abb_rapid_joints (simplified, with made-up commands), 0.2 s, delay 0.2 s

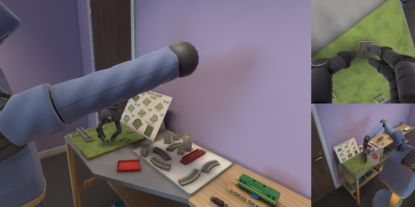R joints 110 20 -104 124 -65 17 55, 527 70 71, -14 12 -98, -77 61 18, 25, tips 0 -25 177, 15 23 178, -15 23 179. Torso joints 603. Camera 98 -824 566, 63 72 -29, 76 -65 2
MoveAbsJ [109.7,19.6,-103.7,124.1,-65.2,17.2,54.5], v10, fine, tool0;
g_MoveTo 25.5;
Set_thumb [0.0,-24.8,176.7];
Set_index [15.2,23.1,178.5];
Set_middle [-15.2,23.2,178.6];
Set_torso [603.1];

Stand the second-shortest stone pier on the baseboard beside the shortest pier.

MoveAbsJ [115.3,23.0,-103.1,127.8,-67.9,12.5,66.1], v200, fine, tool0;
g_MoveTo 42.5;
Set_thumb [0.0,-33.1,176.6];
Set_index [15.2,32.0,178.4];
Set_middle [-15.2,32.0,178.5];
